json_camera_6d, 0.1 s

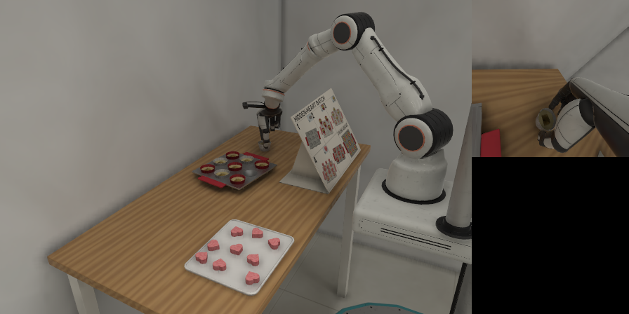R 127 -74 1686, 5 91 42, -8 -41 91, 38, tips 21 25 177, 21 107 178, 9 62 105, -14 57 93, -31 55 84. Base. Camera 1558, -4 -91 -42
{"arm": {"position": [0.127, -0.074, 1.686], "rotation": [-0.996, 0.074, -0.053, -0.079, -0.413, 0.907], "gripper": 0.038, "thumb": [0.021, 0.025, 0.177], "index": [0.021, 0.107, 0.178], "middle": [0.009, 0.062, 0.105], "ring": [-0.014, 0.057, 0.093], "little": [-0.031, 0.055, 0.084]}, "base": [0.000, 0.000, 0.000]}

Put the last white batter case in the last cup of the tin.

{"arm": {"position": [0.127, -0.071, 1.688], "rotation": [-0.996, 0.074, -0.053, -0.080, -0.415, 0.907], "gripper": 0.032, "thumb": [0.021, 0.029, 0.177], "index": [0.021, 0.101, 0.178], "middle": [0.009, 0.062, 0.105], "ring": [-0.014, 0.057, 0.093], "little": [-0.030, 0.055, 0.084]}, "base": [0.000, 0.000, 0.000]}
